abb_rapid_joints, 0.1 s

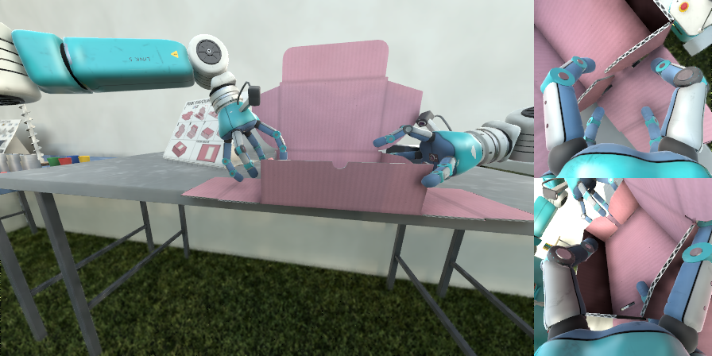R joints 52 52 -36 87 -48 62 -71, 524 -139 54, -1 96 -29, 2 -29 -96, 71, tips 0 -48 123, 100 0 105, 0 37 122, -96 0 108. L joints 84 49 -60 91 -78 76 -122, 521 96 50, -1 -45 -89, -100 0 1, 87, tips 0 52 123, 51 0 123, 0 -49 123, -48 0 123. Torso joints 261. Base. Head 10 14. Camera 171 17 118, 95 17 -25, 18 -98 0
T_ROB_R: MoveAbsJ [52.0,52.4,-35.9,87.4,-48.3,61.6,-70.8], vmax, fine, tool0;
T_ROB_R: g_MoveTo 71.5;
T_ROB_R: Set_thumb [0.0,-48.2,123.3];
T_ROB_R: Set_index [99.8,0.0,105.0];
T_ROB_R: Set_middle [0.0,36.7,121.7];
T_ROB_R: Set_ring [-95.6,0.0,108.2];
T_ROB_L: MoveAbsJ [84.0,49.2,-60.4,91.0,-77.7,75.5,-122.1], vmax, fine, tool0;
T_ROB_L: g_MoveTo 87.4;
T_ROB_L: Set_thumb [0.0,51.6,122.8];
T_ROB_L: Set_index [51.4,0.0,123.0];
T_ROB_L: Set_middle [0.0,-49.2,123.2];
T_ROB_L: Set_ring [-48.3,0.0,123.4];
Set_torso [261.3];
Set_base [0.0,0.0,0.0];
Set_head [10.2,14.4];

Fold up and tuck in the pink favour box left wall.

T_ROB_R: MoveAbsJ [51.4,51.7,-36.0,86.8,-48.3,61.6,-71.6], vmax, fine, tool0;
T_ROB_R: g_MoveTo 87.5;
T_ROB_R: Set_thumb [0.0,-48.0,123.3];
T_ROB_R: Set_index [99.7,0.0,103.9];
T_ROB_R: Set_middle [0.0,53.2,121.2];
T_ROB_R: Set_ring [-96.6,0.0,107.2];
T_ROB_L: MoveAbsJ [80.7,56.2,-58.8,94.3,-72.2,74.6,-123.5], vmax, fine, tool0;
T_ROB_L: g_MoveTo 83.3;
T_ROB_L: Set_thumb [0.0,50.3,122.9];
T_ROB_L: Set_index [46.4,0.0,123.0];
T_ROB_L: Set_middle [0.0,-46.3,123.3];
T_ROB_L: Set_ring [-46.6,0.0,123.4];
